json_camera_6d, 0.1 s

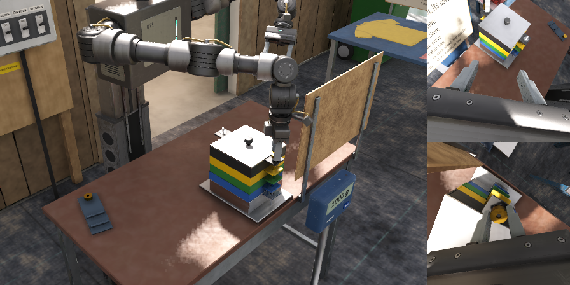R 200 35 1438, -1 84 55, 5 55 -83, 29. L 226 -300 1636, -22 96 -16, -95 -18 26, 71. Base. Camera 1049, 1 -83 -55
{"right": {"position": [0.200, 0.035, 1.438], "rotation": [0.999, -0.019, 0.050, 0.053, 0.549, -0.834], "gripper": 0.029}, "left": {"position": [0.226, -0.300, 1.636], "rotation": [-0.216, -0.214, -0.953, -0.950, -0.177, 0.256], "gripper": 0.071}, "base": [0.000, 0.000, 0.000]}

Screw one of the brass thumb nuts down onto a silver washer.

{"right": {"position": [0.202, 0.035, 1.438], "rotation": [0.946, 0.183, -0.269, -0.325, 0.514, -0.794], "gripper": 0.023}, "left": {"position": [0.226, -0.301, 1.637], "rotation": [-0.216, -0.215, -0.952, -0.950, -0.177, 0.256], "gripper": 0.071}, "base": [0.000, 0.000, 0.000]}
